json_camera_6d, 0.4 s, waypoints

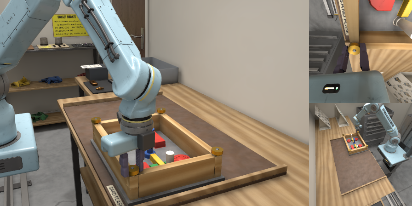R -38 139 675, -1 95 33, 79 -19 58, 27. Base. Camera 445, 1 -95 -32
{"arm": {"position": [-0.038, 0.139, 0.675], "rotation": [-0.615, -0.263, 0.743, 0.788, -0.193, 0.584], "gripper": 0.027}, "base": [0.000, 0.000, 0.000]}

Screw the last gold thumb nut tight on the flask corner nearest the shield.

{"arm": {"position": [-0.038, 0.139, 0.675], "rotation": [-0.615, -0.263, 0.743, 0.788, -0.193, 0.584], "gripper": 0.043}, "base": [0.000, 0.000, 0.000]}
